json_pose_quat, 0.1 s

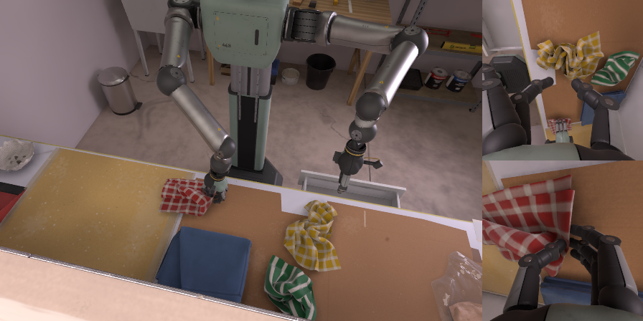R 550 -25 899, 4 -20 -98, 0 98 -20, 0, tips 0 -3 142, 23 19 146, 0 14 147, -23 19 147. L 530 445 1110, 17 0 -99, 98 -8 17, 28, tips 0 24 145, 23 -101 130, 0 -22 147, -23 -102 129. Base. Camera 1156 227 1979, -59 -13 -79, -22 98 1
{"right": {"position": [0.550, -0.025, 0.899], "rotation": [0.018, -0.002, 0.995, -0.101], "gripper": 0.000, "thumb": [0.000, -0.003, 0.142], "index": [0.023, 0.019, 0.146], "middle": [0.000, 0.014, 0.147], "ring": [-0.023, 0.019, 0.147]}, "left": {"position": [0.530, 0.445, 1.110], "rotation": [0.057, 0.733, 0.675, 0.062], "gripper": 0.028, "thumb": [0.000, 0.024, 0.145], "index": [0.023, -0.101, 0.130], "middle": [0.000, -0.022, 0.147], "ring": [-0.023, -0.102, 0.129]}, "base": [0.000, 0.000, 0.000]}

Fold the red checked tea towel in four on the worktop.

{"right": {"position": [0.550, -0.017, 0.890], "rotation": [0.017, -0.002, 0.994, -0.106], "thumb": [0.000, 0.014, 0.132], "middle": [0.000, -0.003, 0.141], "ring": [-0.023, 0.020, 0.147]}, "left": {"position": [0.531, 0.444, 1.110], "index": [0.023, -0.102, 0.130], "middle": [0.000, -0.023, 0.147], "ring": [-0.023, -0.102, 0.130]}}
